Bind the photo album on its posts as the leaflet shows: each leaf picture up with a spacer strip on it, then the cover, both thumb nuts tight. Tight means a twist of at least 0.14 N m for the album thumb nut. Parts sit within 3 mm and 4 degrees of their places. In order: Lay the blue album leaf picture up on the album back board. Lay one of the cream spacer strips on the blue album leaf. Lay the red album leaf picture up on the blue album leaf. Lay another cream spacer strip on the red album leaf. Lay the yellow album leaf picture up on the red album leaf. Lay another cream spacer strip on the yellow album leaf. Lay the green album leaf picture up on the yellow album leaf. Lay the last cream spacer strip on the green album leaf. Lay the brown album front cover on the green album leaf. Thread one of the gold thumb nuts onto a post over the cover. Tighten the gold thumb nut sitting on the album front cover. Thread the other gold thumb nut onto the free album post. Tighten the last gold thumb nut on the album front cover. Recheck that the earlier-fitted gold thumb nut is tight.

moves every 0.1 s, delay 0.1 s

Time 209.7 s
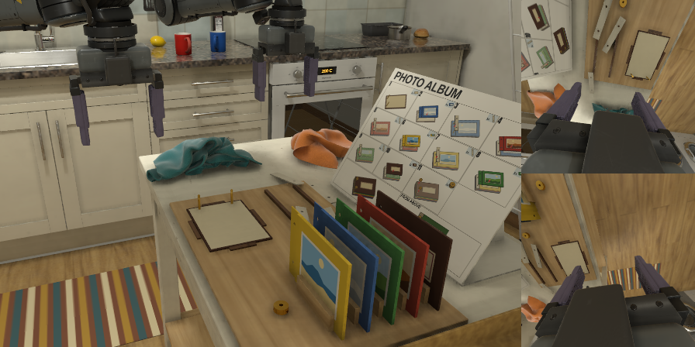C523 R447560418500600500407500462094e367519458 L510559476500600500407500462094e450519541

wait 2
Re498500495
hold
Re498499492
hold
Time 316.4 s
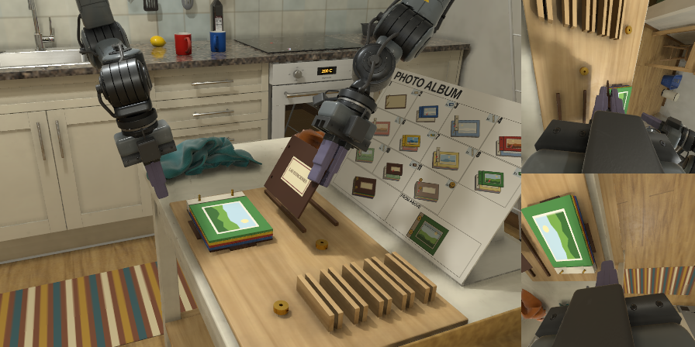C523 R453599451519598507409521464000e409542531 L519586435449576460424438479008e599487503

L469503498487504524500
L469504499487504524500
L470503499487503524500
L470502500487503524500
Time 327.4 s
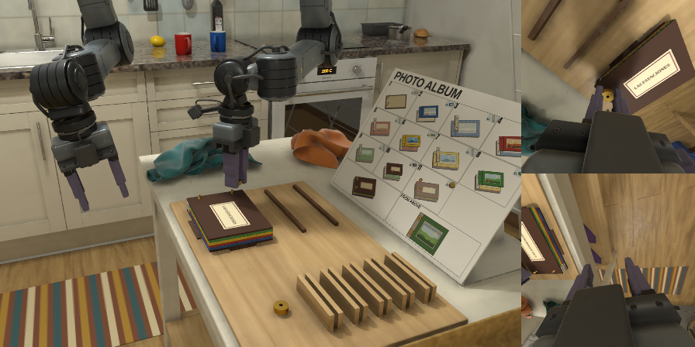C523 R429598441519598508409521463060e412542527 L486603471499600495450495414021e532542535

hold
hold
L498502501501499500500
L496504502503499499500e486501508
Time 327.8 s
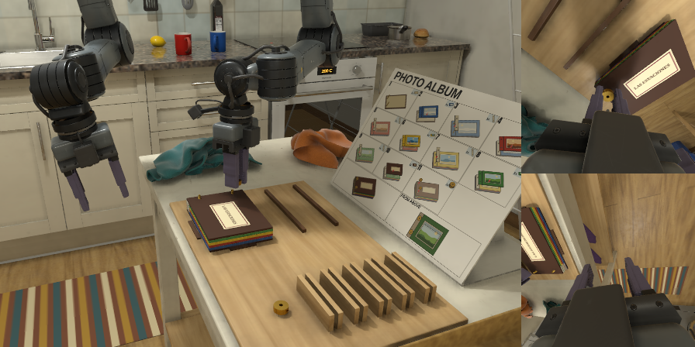C523 R429598441519598508409521463060e412542527 L486603471499600495450495413021e532543535

L495506503504500499500e484501508
L494507504503500499500e491501502
L497507501502500499500e504501496
L500506500e512500494
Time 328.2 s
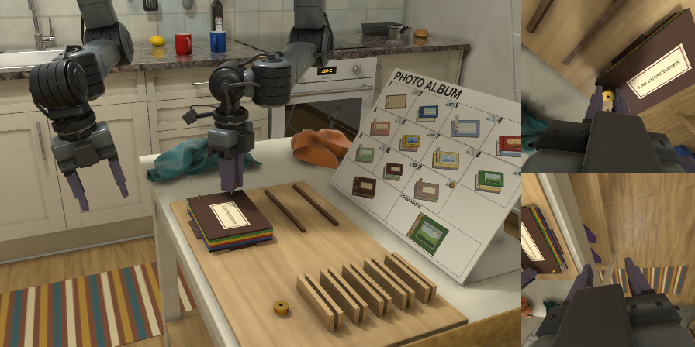C523 R429598441519598508409521463060e412543527 L484606472500600500450500413021e528543536

L500504501e513499495
L500503500e510500498
Le505500500
hold
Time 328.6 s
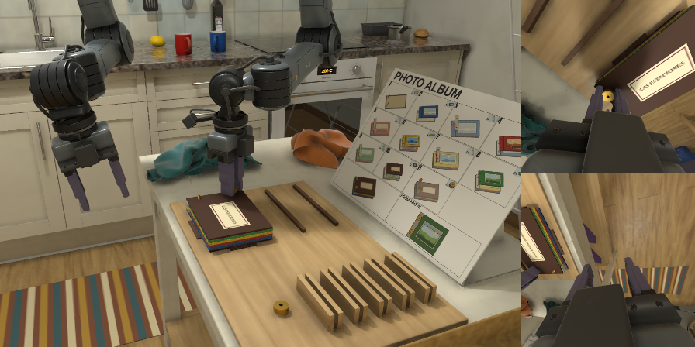C523 R429598441519598508409521463060e412542527 L484608472500600500450500413021e532542535

hold
hold
L500501500500516500500e502501500
L500501500500533500500e502501501
L500501500500545500500e502500501
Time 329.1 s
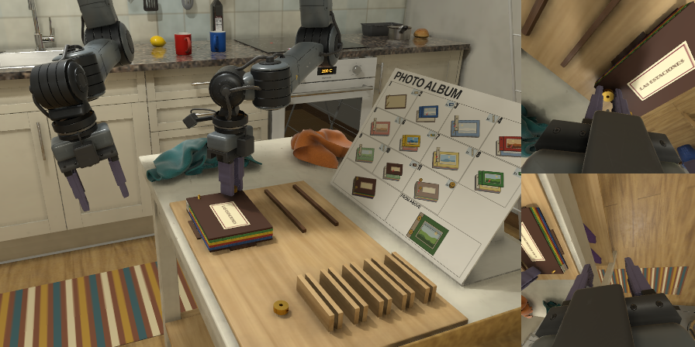C523 R429598441519598508409521463060e412542527 L484608472500600500436500423021e532542536

L500501500500553500500e503500500
L500501500500557500500e502500500
L500501500500558500500e502500499
L500501500500558500500e502500499
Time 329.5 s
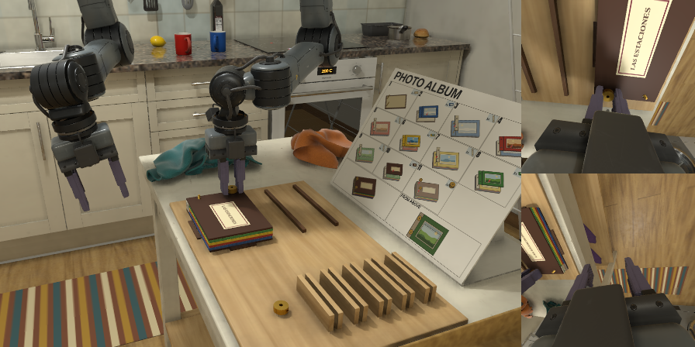C523 R429598441519598508409521463060e412543527 L484608472500600500402500481021e532542536

L500501500500557500500e501500498
L500501500500557500500e501500498
L500501500500558500500e502499499
L500501500500558500500e501499499
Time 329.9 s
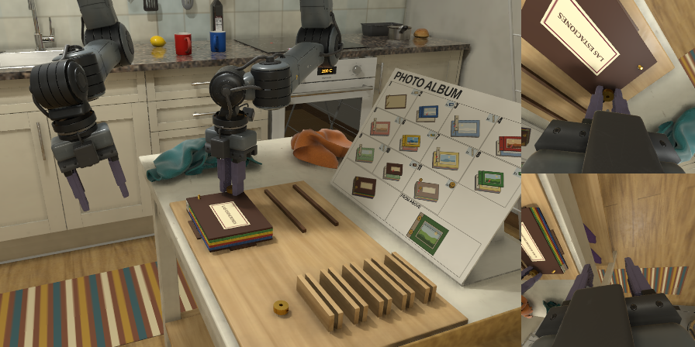C523 R429598441519598508409521463060e412543527 L484608472500600500422500563021e532543536

L500501500500558500500e501500499
L500501500500558500500e501500499
L500501500500558500500e501500499
L500501500500558500500e501499499
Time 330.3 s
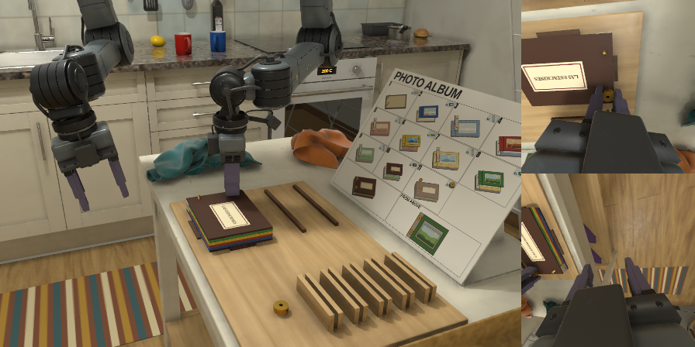C523 R429598441519598508409521463060e412543527 L484608472500600500498500600021e532543536

L500501500500557500500e501499499
L500501500500557500500e502499499
L500501500500558500500e501500499
L500501500500558500500e501500499
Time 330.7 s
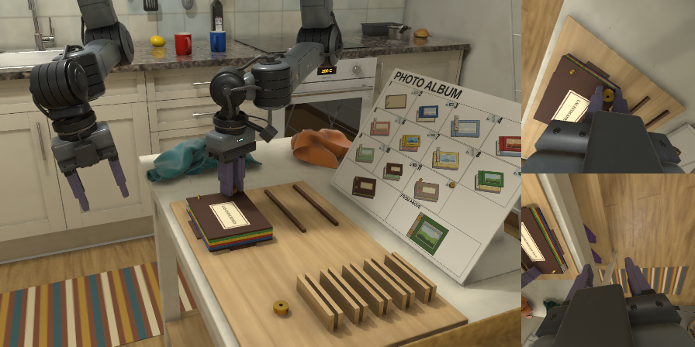C523 R429598441519598508409521463060e412542527 L484608472500600500582500557021e532542536

L500501500500558500500e502500499
L500501500500558500500e502500498
L500501500500557500500e502500499
L500501500500557500500e502500499
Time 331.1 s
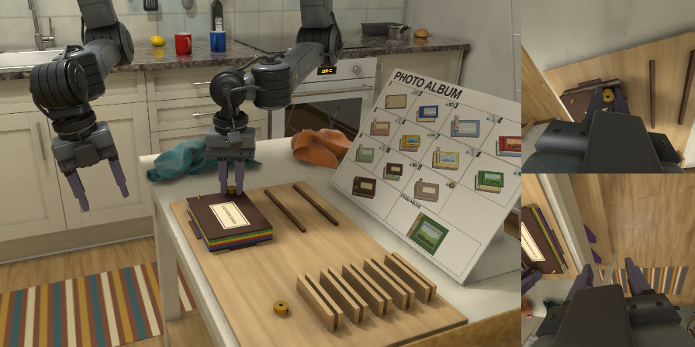C523 R429598441519598508409521463060e412542527 L484608472500600500597500474021e532542536

L500501500500558500500e502500498
L500501500500558500500e501501495
L500501500500557500500e500502493
L500501500500550500500e501501494
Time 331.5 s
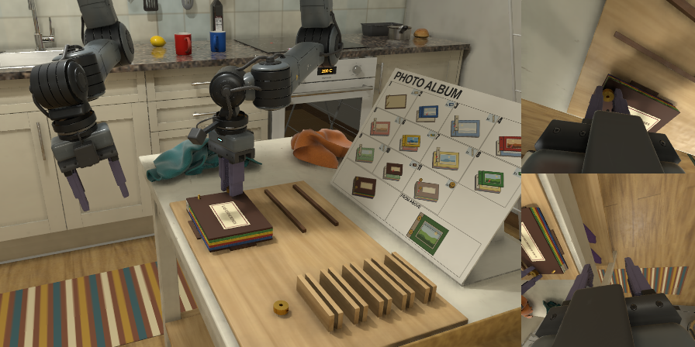C523 R429598441519598508409521463060e412542527 L484608472500600500543500410021e532543534

L500501500500539500510
L500501500500522500508
L500501500500508500500
hold
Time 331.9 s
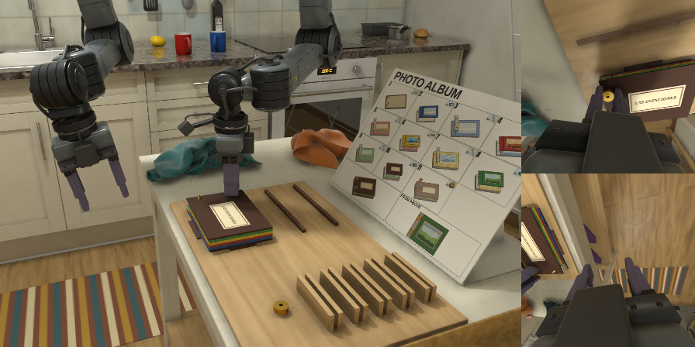C523 R429598441519598508409521463060e412542527 L484608472500600500497500400021e531543532

hold
hold
hold
hold
L500500500500484500500
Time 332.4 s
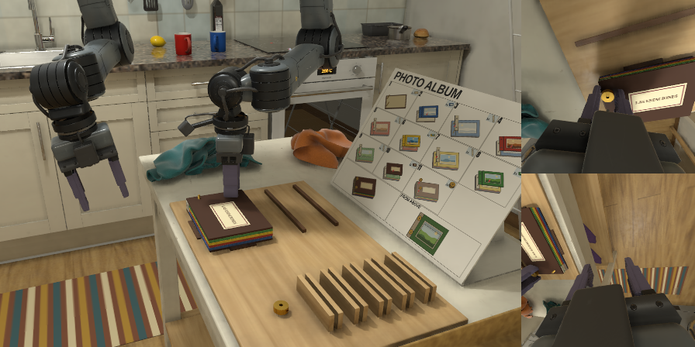C523 R429598441519598508409521463060e412542527 L484608472500600500496500400029e532543532

L500500500500467500500
L500500501500455500500
L500500500500447500500
L500499500499444500500
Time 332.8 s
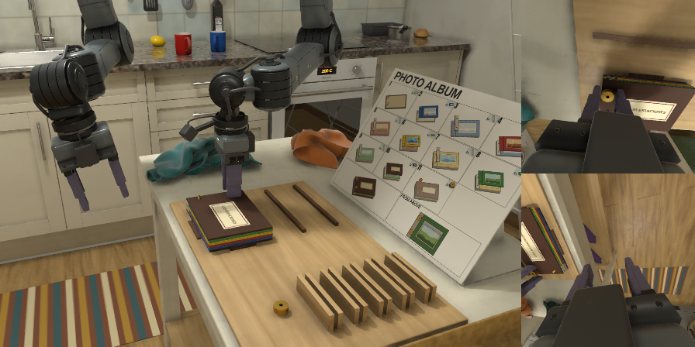C523 R429598441519598508409521463060e412542527 L484608472500600500539500408029e532542535

L500499500499444500500
L501500500500444500500
L500500500500443500500
L499500500500443500500
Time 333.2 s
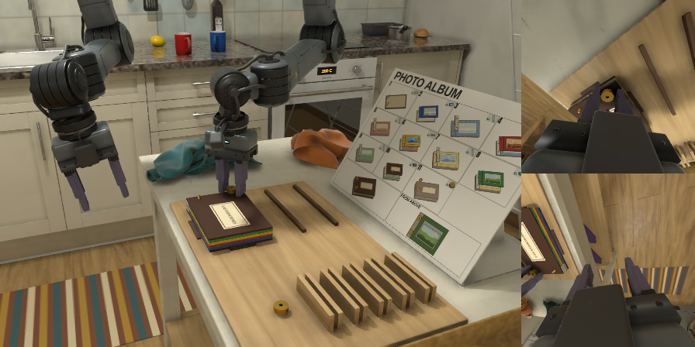C523 R429598441519598508409521463060e412542527 L484608472500600501598500481029e535541541

L500499500499444500500
L500499500499444500500
L501500500500443500500
L500500500500443500500
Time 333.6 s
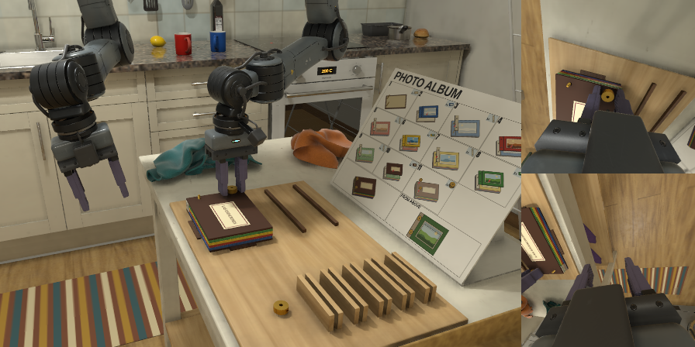C523 R429598441519598508409521463060e412542527 L484608472500600500578500563029e537539544

L500500500500444499500
L501500499500444499500
L500500499500443500500
L500500500500443500500
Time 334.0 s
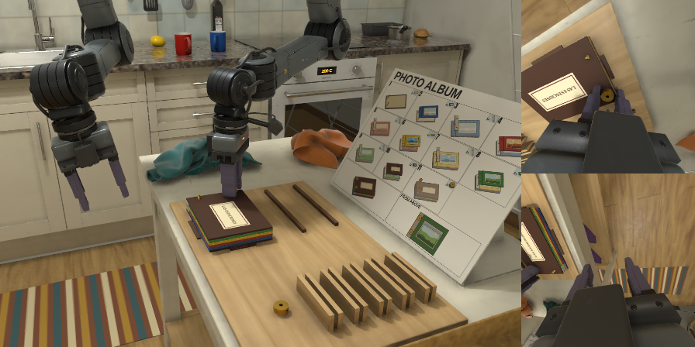C523 R429598441519598508409521463060e412542527 L484608472500600500502500600029e538539544

L500500500500443500500
L500500500500444500500
L500500500500444500500e497504491
L500500500500443500500
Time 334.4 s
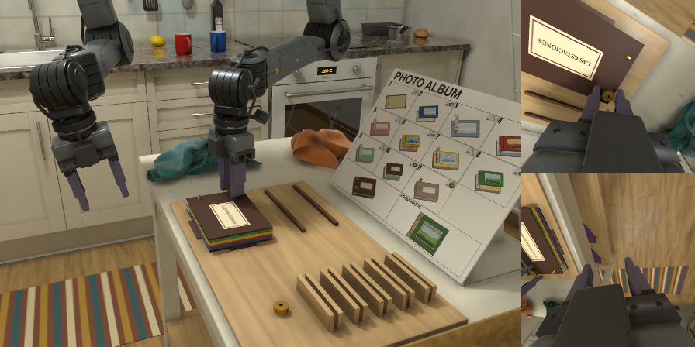C523 R429598441519598508409521463060e412542527 L484608472500600500432500573029e538540543

L500500500500443500500
L500500500500444499500
L500500500501444499500
L500500499500443500500
